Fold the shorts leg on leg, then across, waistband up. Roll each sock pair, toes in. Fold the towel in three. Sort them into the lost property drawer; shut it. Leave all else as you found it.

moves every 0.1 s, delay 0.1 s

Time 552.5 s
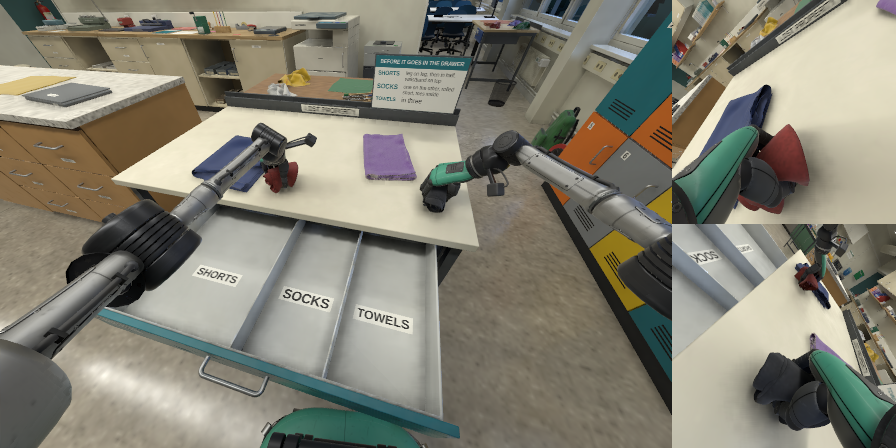C548 R570610375507598520406500534014t516534623i521564625m504562625r488560622l472561609e595553278 L454611398500600500534500406017t515470624i521437625m504437625r487441622l473440609e437561292 E506536

Rt500501500i500498500r500498500 Li500501500
Rt499501500l501499500
Rt499501500i500499500 Lt500500501
Rt500501500m500499500l500499500
Rt500501500r500499499 Lt500501500
Lm500501501r500501500l500501500
Rr500499500
R500501500 Lm500501500
L500501500t500499500
Rt500501500
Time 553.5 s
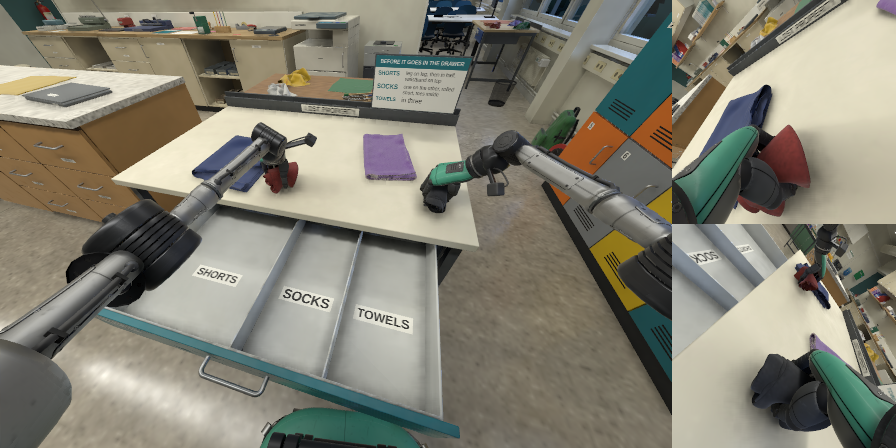C548 R570610375507598520406500534018t515529625i521564625m504561625r488557622l472559609e595553278 L454611398500600500534500406019t515472624i521437625m504438625r487443622l473441609e437561292 E506536

hold
R500500500
Rl500499500
R500501500
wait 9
R500497500 L500498500
R500494500 L500494500
R500488501 L500488500
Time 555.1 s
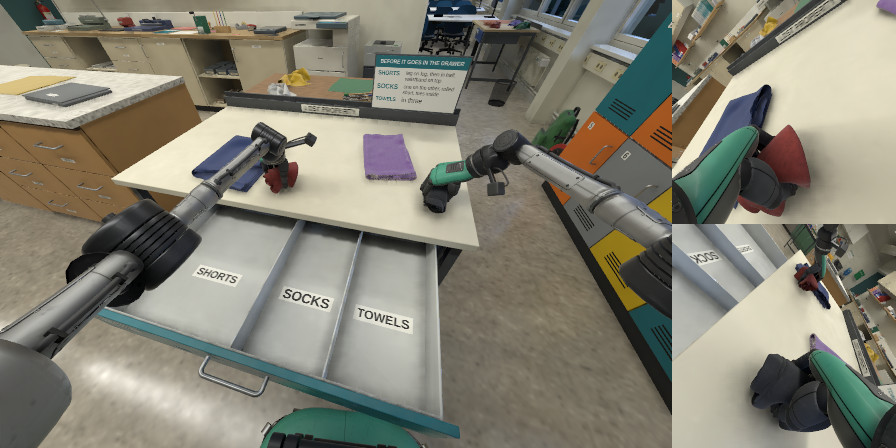C548 R570609375507598520406500534018t515529625i521564625m504561625r488557622l472558609e596553277 L454611397499600500534500406019t515472624i521437625m504438625r487443622l473441609e437561292 E506536

R500483500r500499500 L499484499
R500480499 L499481498
R499480499499501500500 L499479498500500499500
R498480498499500500500 L499479498500502499500
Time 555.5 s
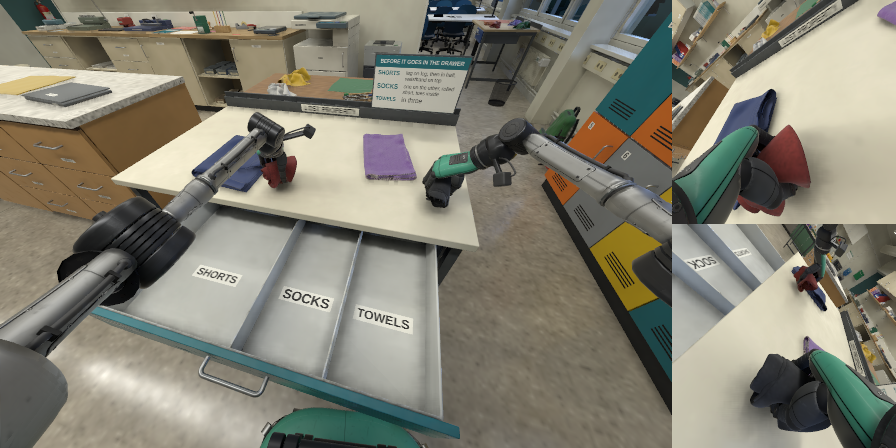C548 R570602375507598520406500535018t515529625i521564625m504561625r488557622l472558609e597550277 L454603397500600500534500406020t515472624i521437625m504438625r487443622l473441609e435560292 E506536

R496480497 L497481497500503500500
R493481496500499500500 L496482495501504501500
R489481495500499501500 L496482495501505500500
R487483493500498501500 L494484494501505500500
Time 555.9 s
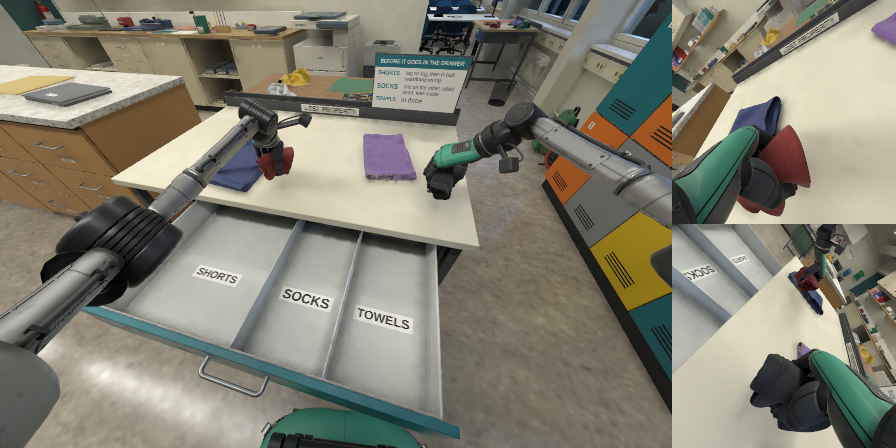C548 R567594373507598519406500534018t515529625i521564625m504561625r488557622l472558609e599547276 L452596395499600501528501404020t516472624i521437625m504438625r487443622l473441609e430559291 E506536

R485484492 L494484494501505500500
R484486492500499500500 L494486494501504500500
R485488492e506493497 L494488494501504500500
R489492494 L495492495500503500500
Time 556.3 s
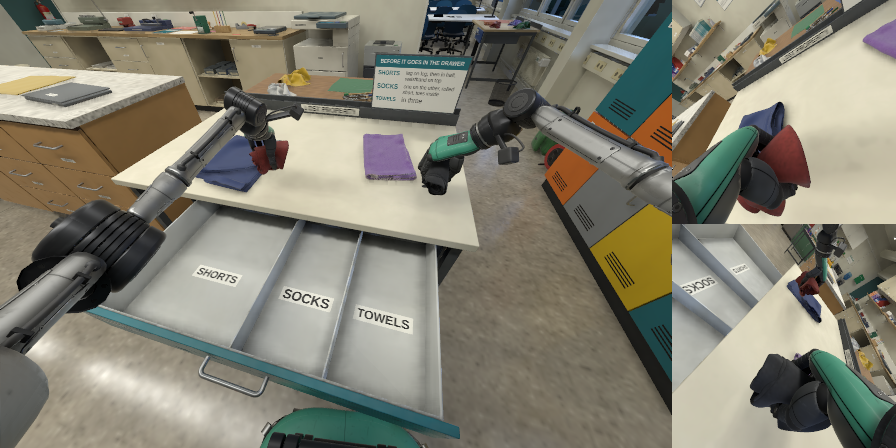C548 R561589370507598520405500532018t516529625i521564625m504561625r488557622l472558609e602546275 L450590393499600503522503403020t516472624i521437625m504438625r487443622l473441609e425560290 E506536

R491494496500499500500 L496494496500502500500
R495497497
hold
hold
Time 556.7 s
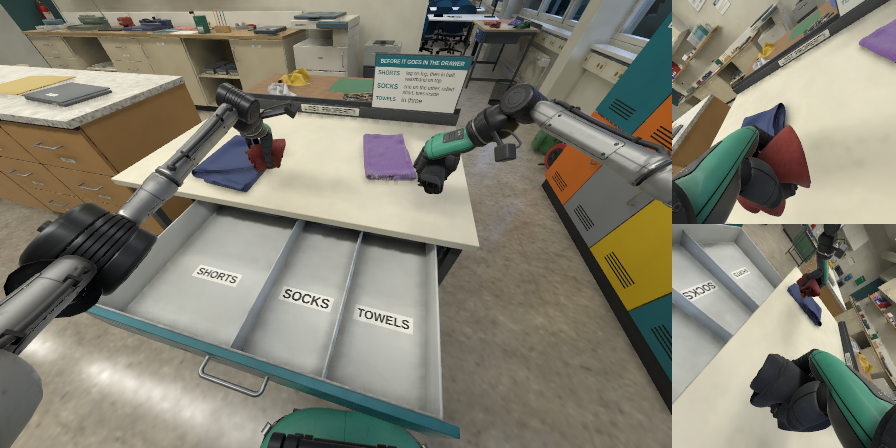C548 R558587369507598520405500531018t516529625i521564625m504561625r488557622l472558609e603545275 L449589392499600503521503402020t516472624i521437625m504438625r487443622l473441609e423560289 E506536

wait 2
R496500498 L499499499
R491500496 L498499499500501500500
R484500494 L497499499
R479500492499499500500 L497499498500502500500
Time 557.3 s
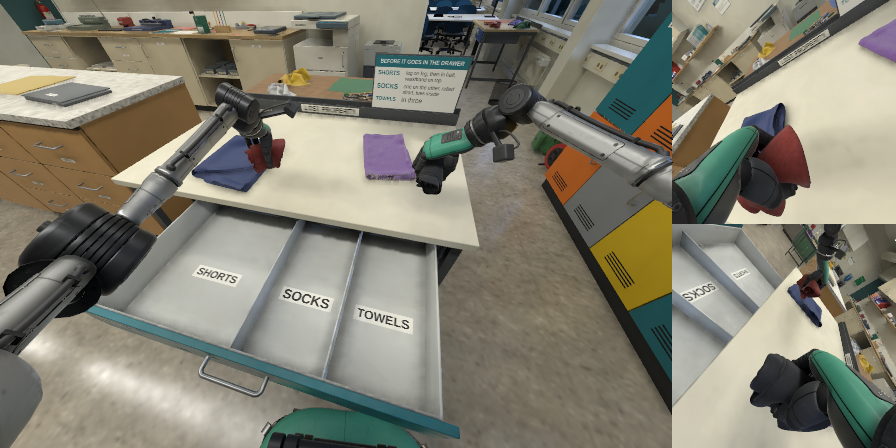C548 R556587368506598520405500531018t516529625i521564625m504561625r488557622l472558609e603545274 L449589392499600503520503402020t516472624i521437625m504438625r487443622l473441609e423560289 E506536

R474501490 L496499496500502500500
R472501489499499501500 L495499495500503500500
R470501488 L495499494500503500500
R470501488499498500500 L495499493500503500500
